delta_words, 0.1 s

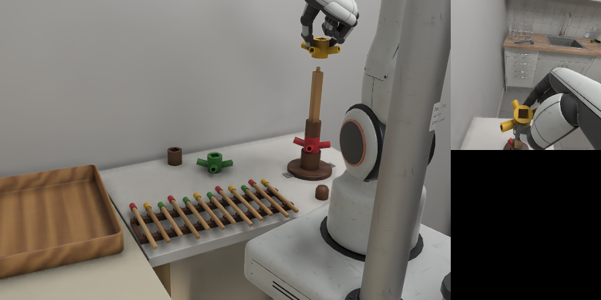R 248 249 1260, -8 88 46, 98 -1 18, 20, tips 22 38 176, 22 95 178, 9 64 89, -14 60 79, -31 59 72. Base. Camera 617, 1 40 92, 100 -2 0

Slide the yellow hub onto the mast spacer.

R down 13 away 1 tipaway 0 close 16t502518495i502482495m500500500r500500500l501500500 B500500500
